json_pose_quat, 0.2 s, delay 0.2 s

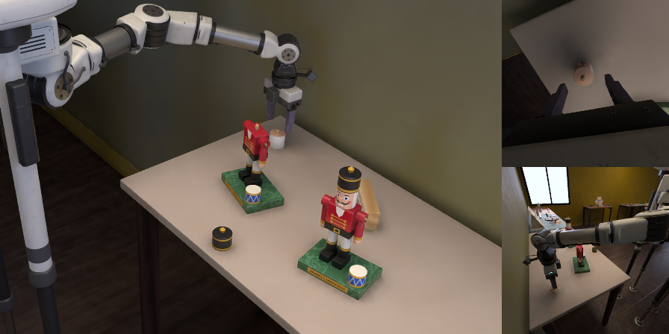R 887 -60 82, 0 1 -100, -6 -100 -1, 70. Base. Camera -306 -1286 1080, 55 62 -56, 77 -64 6
{"arm": {"position": [0.887, -0.060, 0.082], "rotation": [0.007, -1.000, 0.028, 0.001], "gripper": 0.070}, "base": [0.000, 0.000, 0.000]}

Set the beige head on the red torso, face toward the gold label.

{"arm": {"position": [0.890, -0.058, 0.079], "rotation": [0.005, -1.000, 0.025, 0.000]}}
